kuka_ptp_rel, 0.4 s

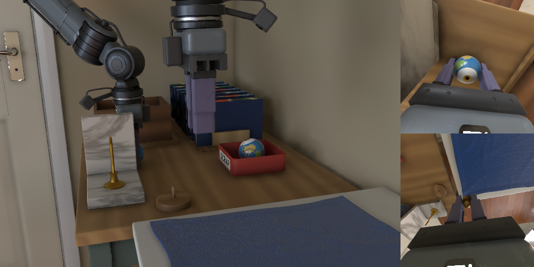R joints 64 5 -110 56 -57 -10 -69, 481 -53 182, 1 0 -100, 53 -85 0, 21. L joints -22 -2 -4 79 6 -57 31, 225 213 25, 0 0 -100, -55 83 0, 56. Torso joints 720. Base. Camera 650 -562 312, -31 91 -27, 95 31 -2

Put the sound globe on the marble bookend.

R: GRIP(0.0)
L: PTP_REL {A1 -2.84, A2 0.38, A3 -0.69, A4 7.18, A5 0.94, A6 -4.32, A7 -0.45}
L: GRIP(45.7)
